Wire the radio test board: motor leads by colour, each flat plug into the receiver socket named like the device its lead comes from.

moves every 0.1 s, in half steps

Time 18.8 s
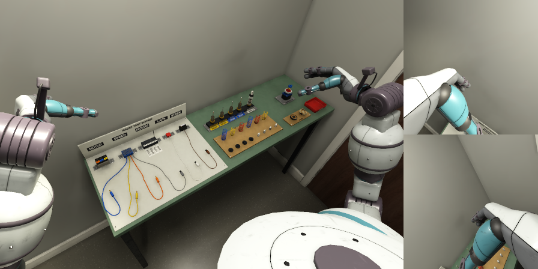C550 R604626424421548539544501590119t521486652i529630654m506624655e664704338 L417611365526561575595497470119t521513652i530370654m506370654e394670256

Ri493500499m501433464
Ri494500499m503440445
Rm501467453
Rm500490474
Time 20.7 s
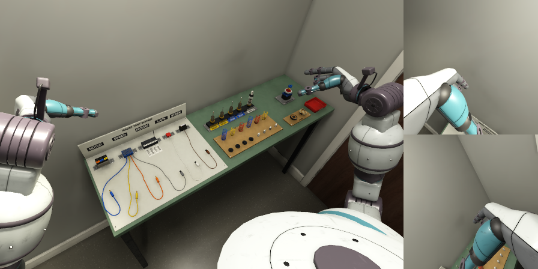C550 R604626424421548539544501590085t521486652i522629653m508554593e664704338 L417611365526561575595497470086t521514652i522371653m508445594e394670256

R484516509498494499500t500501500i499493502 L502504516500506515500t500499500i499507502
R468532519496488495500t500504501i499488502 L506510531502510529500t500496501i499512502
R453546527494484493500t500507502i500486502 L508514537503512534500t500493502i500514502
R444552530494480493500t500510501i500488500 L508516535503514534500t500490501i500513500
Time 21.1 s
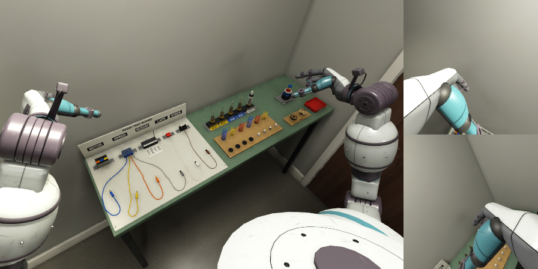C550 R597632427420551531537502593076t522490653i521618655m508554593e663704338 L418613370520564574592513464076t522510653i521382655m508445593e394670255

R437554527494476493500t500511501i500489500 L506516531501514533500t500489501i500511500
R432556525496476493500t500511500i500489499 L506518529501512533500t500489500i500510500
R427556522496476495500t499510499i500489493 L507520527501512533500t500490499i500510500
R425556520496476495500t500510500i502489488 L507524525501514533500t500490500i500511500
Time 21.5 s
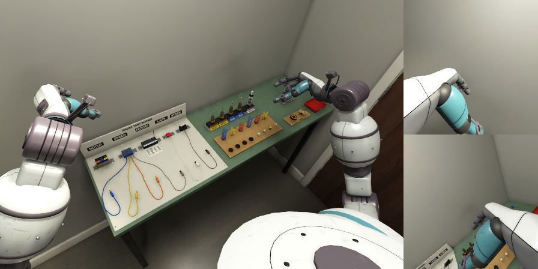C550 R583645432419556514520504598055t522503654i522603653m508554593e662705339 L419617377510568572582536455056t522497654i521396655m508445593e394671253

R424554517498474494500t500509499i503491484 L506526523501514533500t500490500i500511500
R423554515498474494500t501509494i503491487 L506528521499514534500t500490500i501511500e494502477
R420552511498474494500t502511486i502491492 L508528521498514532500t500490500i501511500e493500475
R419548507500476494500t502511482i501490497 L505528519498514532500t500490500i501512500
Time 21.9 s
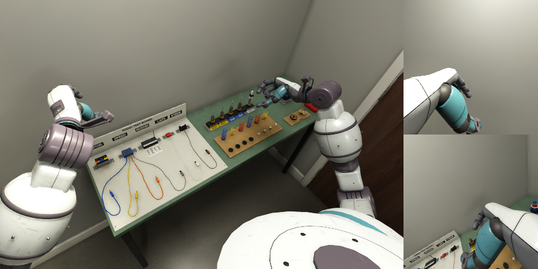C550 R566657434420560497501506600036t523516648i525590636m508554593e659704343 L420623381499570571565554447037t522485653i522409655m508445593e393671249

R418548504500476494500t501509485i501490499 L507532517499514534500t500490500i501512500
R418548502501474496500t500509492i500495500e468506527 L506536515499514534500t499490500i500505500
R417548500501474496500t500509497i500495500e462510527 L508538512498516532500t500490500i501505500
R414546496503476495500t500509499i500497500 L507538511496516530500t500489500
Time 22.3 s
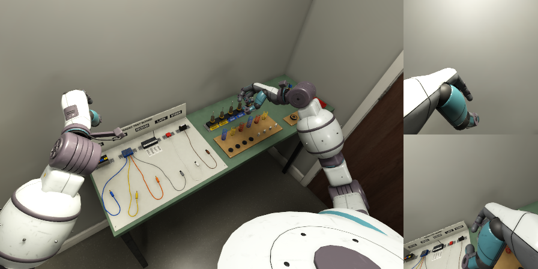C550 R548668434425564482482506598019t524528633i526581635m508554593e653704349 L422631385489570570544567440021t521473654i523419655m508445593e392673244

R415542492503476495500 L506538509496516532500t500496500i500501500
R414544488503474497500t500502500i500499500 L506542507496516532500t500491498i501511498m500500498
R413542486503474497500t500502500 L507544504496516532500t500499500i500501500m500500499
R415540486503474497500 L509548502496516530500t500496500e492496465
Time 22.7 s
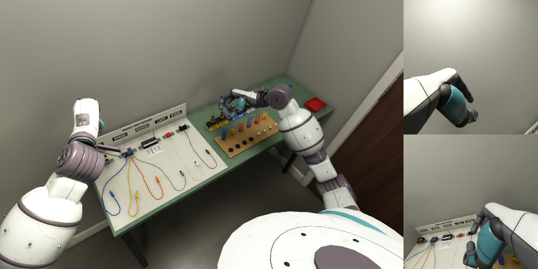C550 R530677431432567470463505593012t524534633i526579635m508554593e643705355 L423640386480568570519573434008t522464653i524426654m508445592e391673238

R416540481505474496500t500504500 L506550500496518530500t501492498i501505498m500501499e492492463
R415540477505476496500t501502499i501497499m500500499 L508550498496518530500t502481494i503517494m500500496e492494465
R415538476505476496500t500501500i500499500m500501500 L507550494496518530500t499500500i499497500m500500501e492494465
R416538473505474496500i500499500m500501500 L508552492496518530500t499506502i498491503m500500502e492490465
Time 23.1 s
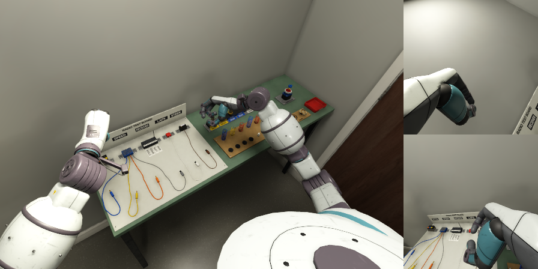C550 R512686426441570459446504584009t524537633i527578635m508554592e631707360 L424650386473565571493572431000t523453650i526434651m508445590e389672231

R417536471505474496500t500501501i499501501 L508554490496518530500
R417538469507476496500 L509556489496520530500
R418538466508476498500t500501500i500501500 L508560485493520529500
R419536462508474498500m500499500 L507562481493520529500
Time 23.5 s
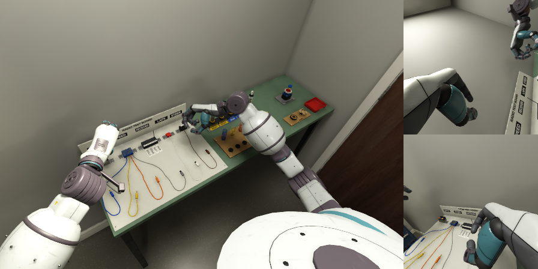C550 R494695419452573452431501572009t524537634i526579636m508555593e618709364 L426663384468560573467565432008t521462653i523422655m508446593e388670223

R421536459507474496500 L508562477493522529500
R421536459507474496500 L510564475495522528500
R422536457510474497500 L511566472495522526500
R423538455510472497500 L510568468493522527500
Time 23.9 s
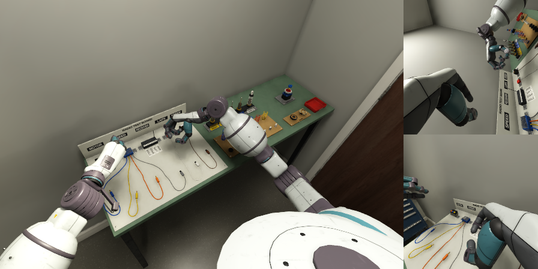C550 R477703410464578448417500556008t524538633i526579635m508554593e604711366 L428677378467555576444553437009t521463653i523422655m508446593e387666215

R425536452510472497500 L511566464493524527500
R424534450510472497500 L512568459495526526500
R428532447512472497500 L511570456494526524500
R428528443512472497500 L512570451494526524500
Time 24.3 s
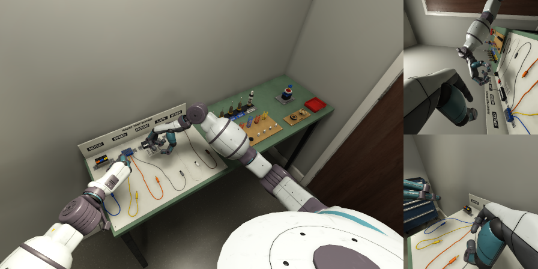C550 R461711399478582448407498537008t524538633i526579635m508554593e589711367 L431691370470551580423537447009t521463653i523422655m508446593e386660207

R430524442512472497500 L515568448494526522500
R433520446514470496500 L516566444494526522500
R440518448514470496500 L515556440493528521500
R447518448512472497500 L516548438493528521500
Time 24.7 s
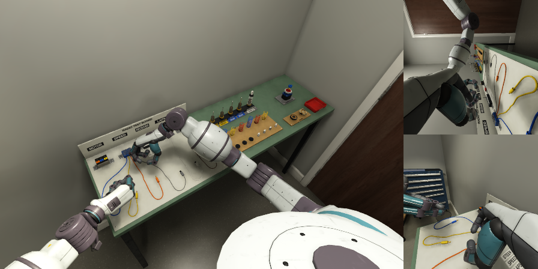C550 R447716387492587452401499515008t524538633i526579635m508554593e575709368 L435705358477549584409521463009t521463653i523422655m508446593e384649201

R452520453512474497500 L514538438493528519500
R457522456514474498500 L517532439494528516500e496430493
R469532469510482499500 L513536449495522512500e499462490
R483542482 L510548462493514506500e501496496
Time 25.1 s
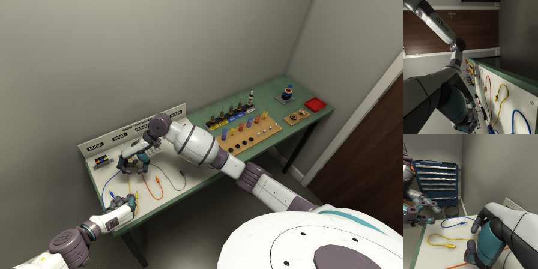C550 R439721378501591459400500497008t524538633i526579635m508554593e564707367 L438713345487548587402508481009t521463653i523422655m508446593e384638198

R494546491 L507550481e501516502
R500536500500500500500 L503540495498502501500
R501524502 L502526501
R500514500 L500514500
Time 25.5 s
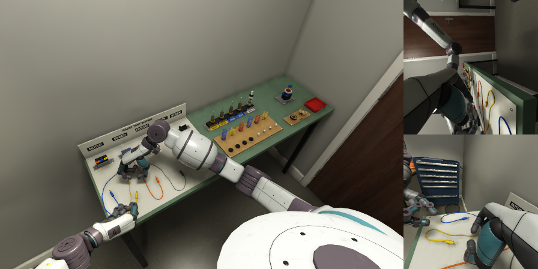C550 R438729377502591459400500496008t524538633i526579635m508554593e564709365 L439721342489550586402507483009t521463653i523422655m508446593e384642198

L500504500
hold
hold
hold
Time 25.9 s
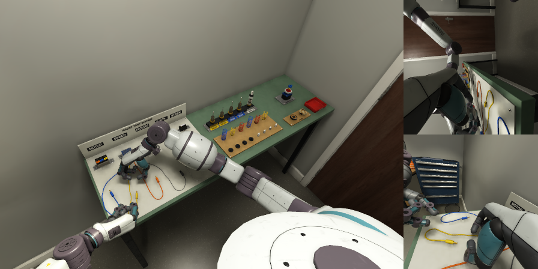C550 R438730377502591459400500496008t524538633i526579635m508554593e564710365 L439722342489550586402507483009t521463653i523422655m508446593e384642198

R505510482498500501500 L505510503
R508520462 L511518503
R510528452496500499500 L515524502
R508528454494500500500 L513522503
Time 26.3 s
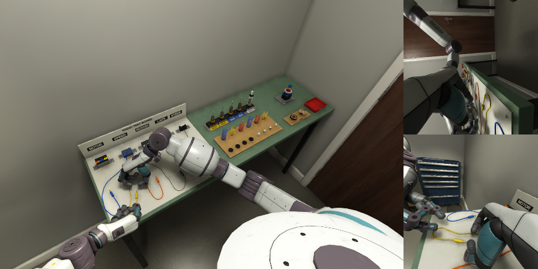C550 R440734369502590457400500496008t524538633i526579635m508554593e567713362 L441726343489550586402507483009t521463653i523422655m508446593e384645200

R507532463494500500500 L512522505
R505532474496500499500 L512518505
R502526483 L509516504
R502520491498500501500 L509514502
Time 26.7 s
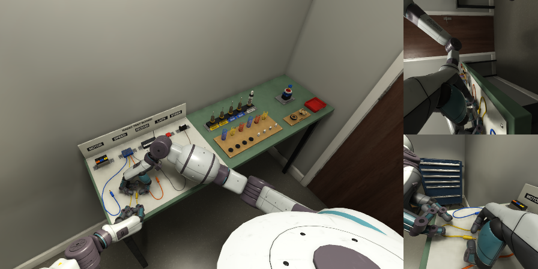C550 R440740364502589455400500497008t524538633i526579635m508554593e569718358 L444730344489550586402507483009t521463653i523422655m508446593e384650201

R501512498 L504508501
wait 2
Rt500499501
hold
Rt499498502
hold
Ri499500501 L498500501
hold
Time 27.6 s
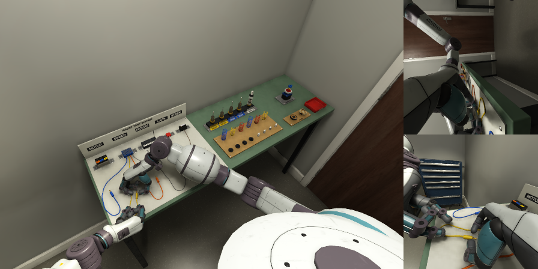C550 R440740364502589455400500496008t524538633i526579635m508554593e570718358 L444730344489550586402507483009t521463653i523422655m508446593e385651201

hold
L499500502
Rt499498502
R499508498t499502501i500497500
R497504497t500504500i501495500
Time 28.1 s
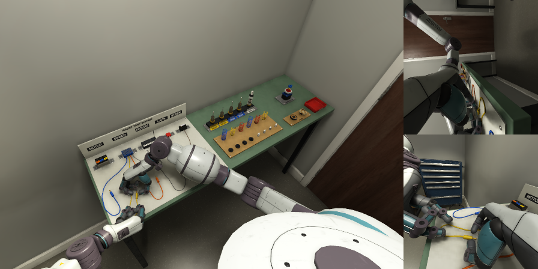C550 R440740364501589455400500497008t524538633i526579635m508554593e569718358 L444730344489550586402507483009t521463653i523422655m508446593e385651201

R497504497t500504500
R497502497t500503500i501495500
Rt499502500i500495500
Rt499502500i500495500
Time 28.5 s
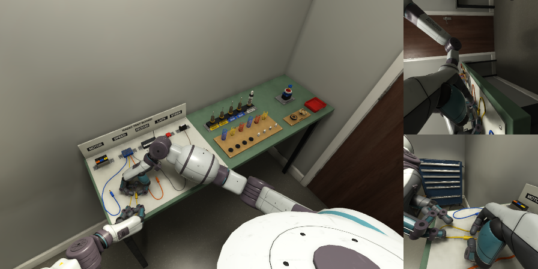C550 R440740364502589455400500497001t524542633i527573635m508554593e569718358 L444730344489550586402507483009t521463653i523422655m508446593e384651201

Rt500503500i501495500
Rt500503500i501495500
Rt500504500i500495500
R500500500t500501500i500499499
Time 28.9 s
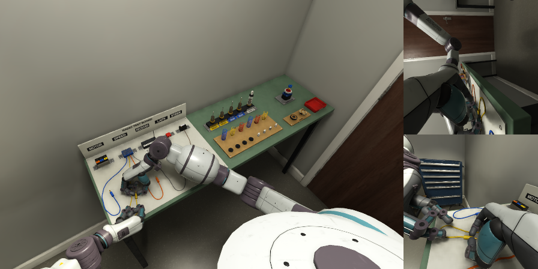C550 R440740364502589455400500497000t524544633i528568636m508554593e569718358 L444730344489550586402507483009t521463653i523422655m508446593e385651201

R500496500t500504499i500496498m500500498
R500494500t501506497i501494496m500499496
R500492500i501494497
R500494500t501504498i501496498m500500496
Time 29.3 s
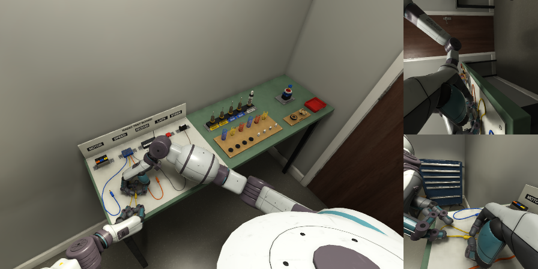C550 R440739364502589455400500496000t524544633i527568636m508553589e569718358 L444730344489550586402507483009t521463653i523422655m508446593e385651201

Rt500503499i501497499m500500496
Rm500500496
Rm500500497
Rm500501498
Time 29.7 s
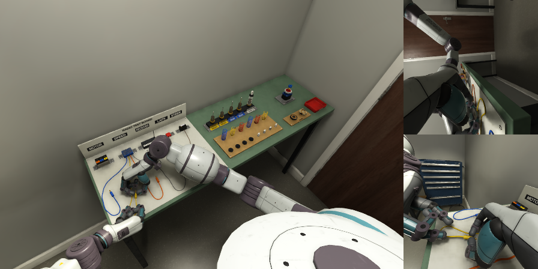C550 R440739364502589455400500496000t524544634i528568636m509553585e569718358 L444730344489550586402507483009t521463653i523422655m508446593e385651201

hold
hold
hold
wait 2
R500498500 L504514505500498500500
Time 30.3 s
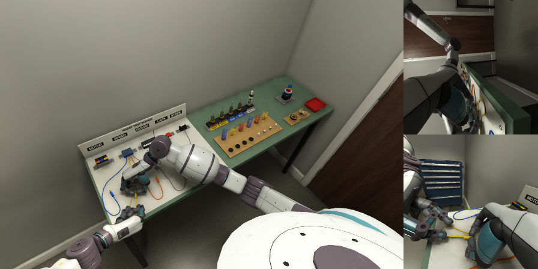C550 R440738364502589455400500496000t524544634i528568636m509554584e569718358 L444731344489550586402507483009t521463653i523422655m508446593e385651201

L509528510500494500500
L507530511500494500500
L505522509500496500500
L502510506
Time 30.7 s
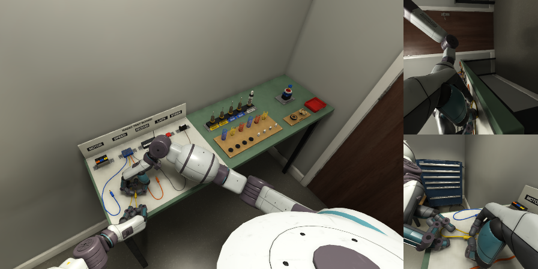C550 R440738364502589455400500496000t524544634i528568636m509554584e569718358 L445736347486550585402507480009t520463653i523422655m508446593e386658203

hold
hold
L496496516
L492490531t502500501
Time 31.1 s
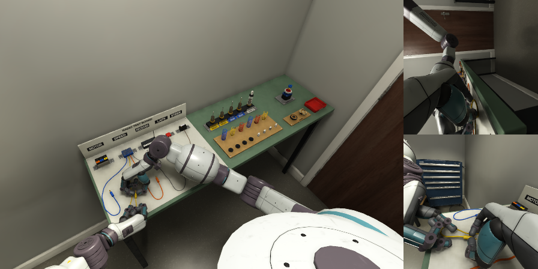C550 R440738363502589455400500496000t524544634i528568636m509554584e569718358 L445735349486550585402507480009t521463653i523422655m508446593e386658204

L491490542
R501500502 L491494542
L492500533
L494502522
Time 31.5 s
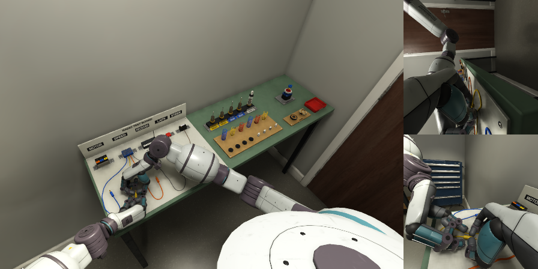C550 R440738364502589455400500496000t524544634i528568636m509554584e569717358 L443735357486550585402507480009t522463654i523422655m508446593e385657212

hold
L499500502t500500499
Rt501503499
hold
